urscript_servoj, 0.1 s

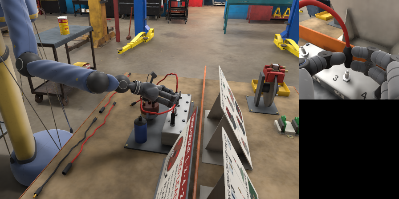R joints -1 33 50 70 -49 -9 109, 669 -966 175, 92 -16 -36, -17 -99 0, 9, tips 0 -18 159, 15 13 160, -15 14 160. Torso joints 944. Base. Camera 172 -1796 686, 35 80 -48, 91 -41 -1
servoj([-0.0213, 0.5717, 0.8719, 1.2284, -0.8500, -0.1636, 1.9044])
rq_move(239)
set_thumb([0.000, -0.018, 0.159])
set_index([0.015, 0.013, 0.160])
set_middle([-0.015, 0.014, 0.160])
set_torso([0.944])
set_base([0.000, 0.000, 0.0000])

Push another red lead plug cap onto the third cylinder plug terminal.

servoj([-0.0215, 0.5726, 0.8723, 1.2271, -0.8525, -0.1612, 1.9046])
rq_move(255)
set_thumb([0.000, -0.006, 0.151])
set_index([0.015, 0.007, 0.157])
set_middle([-0.015, 0.003, 0.154])
set_base([0.000, 0.000, 0.0003])
